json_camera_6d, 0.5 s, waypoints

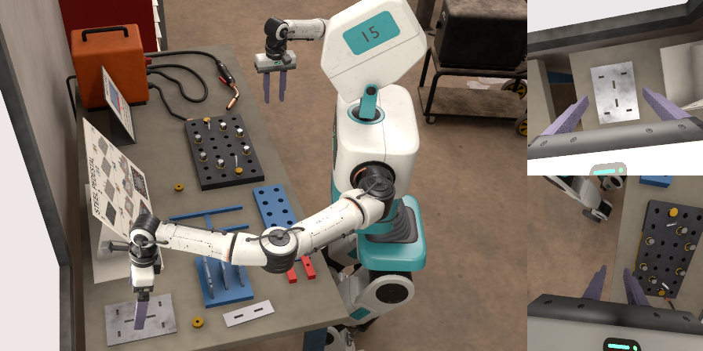R 36 -264 2001, -2 75 66, -97 15 -20, 40. L -322 322 1488, -22 76 61, -24 -65 72, 128. Base. Camera 1308, 2 -75 -66
{"right": {"position": [0.036, -0.264, 2.001], "rotation": [0.248, 0.646, -0.722, -0.969, 0.153, -0.197], "gripper": 0.040}, "left": {"position": [-0.322, 0.322, 1.488], "rotation": [-0.946, -0.008, -0.325, -0.244, -0.646, 0.723], "gripper": 0.128}, "base": [0.000, 0.000, 0.000]}

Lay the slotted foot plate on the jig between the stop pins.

{"right": {"position": [0.036, -0.265, 2.002], "rotation": [0.252, 0.646, -0.720, -0.967, 0.154, -0.201], "gripper": 0.040}, "left": {"position": [-0.323, 0.348, 1.511], "rotation": [-0.952, -0.016, -0.305, -0.222, -0.647, 0.730], "gripper": 0.128}, "base": [0.000, 0.000, 0.000]}
